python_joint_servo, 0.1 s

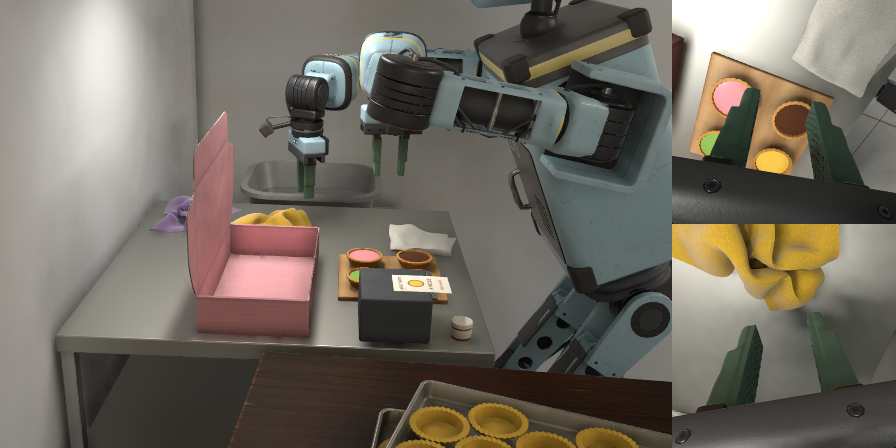R joints 113 25 -94 89 90 -86 43, 531 -102 81, 0 -1 -100, 36 -93 1, 35. L joints 125 22 -89 118 101 -89 15, 365 42 174, 0 0 -100, -99 -16 0, 36. Torso joints 433. Base. Camera 460 1450 580, 0 -94 -35, -100 -1 3
right.servo_j([1.980, 0.430, -1.648, 1.552, 1.563, -1.496, 0.755])
right.gripper.move(0.035)
left.servo_j([2.179, 0.388, -1.560, 2.067, 1.770, -1.562, 0.266])
left.gripper.move(0.036)
torso.move(0.433)
base.move(0.000, 0.000, 0.000)

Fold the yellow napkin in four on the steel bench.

right.servo_j([1.956, 0.420, -1.663, 1.545, 1.542, -1.472, 0.785])
right.gripper.move(0.030)
